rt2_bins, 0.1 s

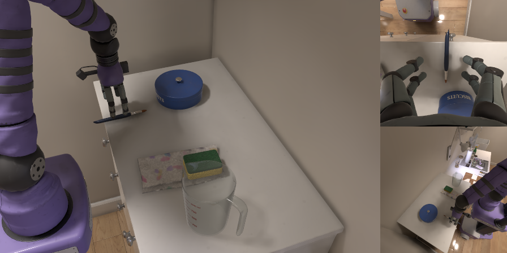R 310 292 70, 0 0 -100, -3 100 0, 77, tips 18 -47 146, 18 46 146, -18 47 146, -18 -46 146. Camera 232 -622 790, 24 70 -68, 94 -33 0

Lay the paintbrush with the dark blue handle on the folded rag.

0 128 130 121 128 128 126 143 128 131 128 128 125 128 128 125 128 128 131 128
